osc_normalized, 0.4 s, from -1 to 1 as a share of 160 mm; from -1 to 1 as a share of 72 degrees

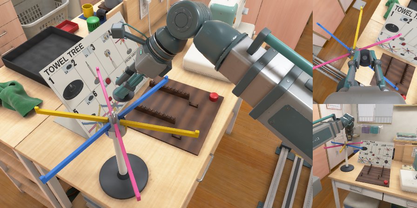R 662 -30 357, 54 32 -77, 51 -86 0, 25. Camera 360 331 808, 33 -58 -74, -87 -50 0

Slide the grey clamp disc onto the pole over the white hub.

[-0.016, 0.201, -0.011, -0.001, -0.003, 0.011, 1.00]
